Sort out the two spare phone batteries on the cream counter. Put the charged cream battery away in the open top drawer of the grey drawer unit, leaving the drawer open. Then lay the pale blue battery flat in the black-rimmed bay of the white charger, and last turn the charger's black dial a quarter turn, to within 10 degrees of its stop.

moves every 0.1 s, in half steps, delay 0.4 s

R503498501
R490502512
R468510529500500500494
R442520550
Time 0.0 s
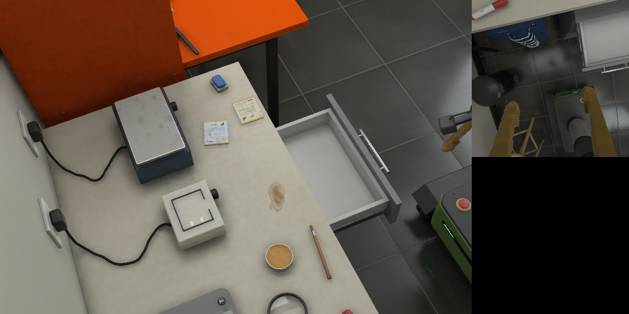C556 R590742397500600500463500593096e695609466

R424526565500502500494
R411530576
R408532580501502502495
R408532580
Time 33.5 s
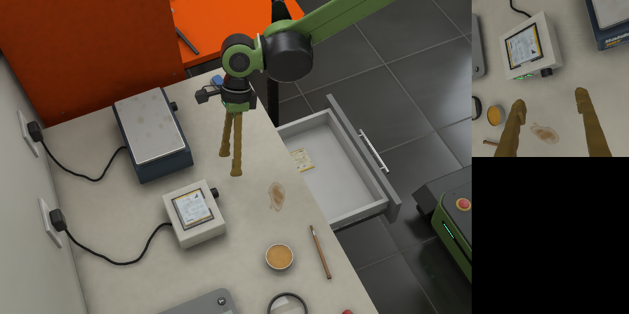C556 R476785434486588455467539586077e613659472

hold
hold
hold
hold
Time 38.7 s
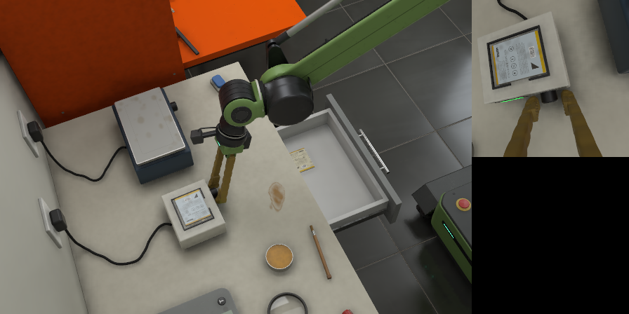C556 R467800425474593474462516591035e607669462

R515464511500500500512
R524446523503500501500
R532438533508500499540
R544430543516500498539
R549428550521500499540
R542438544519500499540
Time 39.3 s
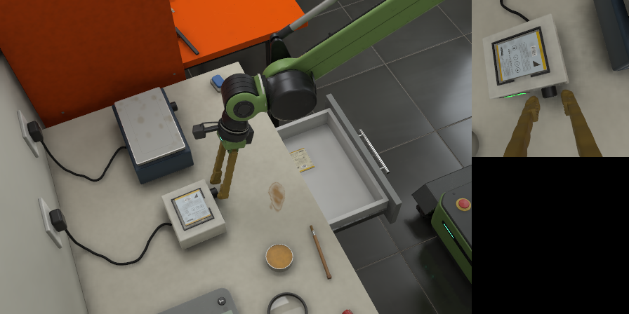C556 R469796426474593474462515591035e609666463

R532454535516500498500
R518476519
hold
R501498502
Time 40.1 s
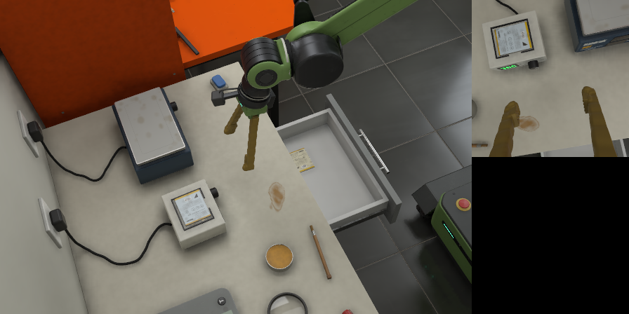C556 R482777439476596490462500593096e623647465

hold
hold
hold
hold
hold
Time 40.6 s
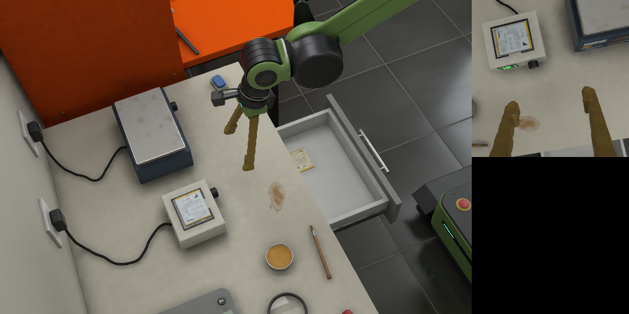C556 R482777439476596490463500593096e623647465

hold
hold
hold
hold
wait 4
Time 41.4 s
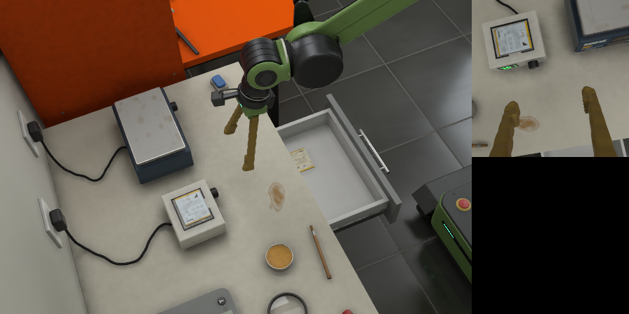C556 R482777439476596490463500593096e623647465

done
